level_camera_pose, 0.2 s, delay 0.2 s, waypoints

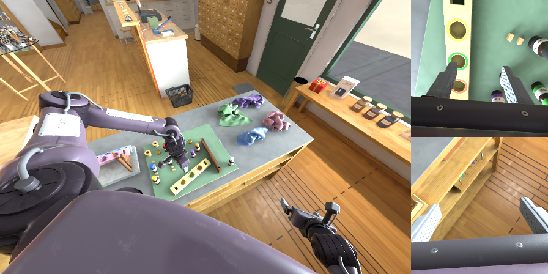R 368 599 106, 26 77 59, 91 0 -41, 110. L -128 678 325, 0 100 0, -67 0 74, 61. Base. Camera 792, 0 79 61, 100 0 0
R592650276526577559591500459110 L468669331500600500433500574061 B500500500

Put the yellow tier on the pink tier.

R592650276526576559592500460110 L479673327501600500432500573061
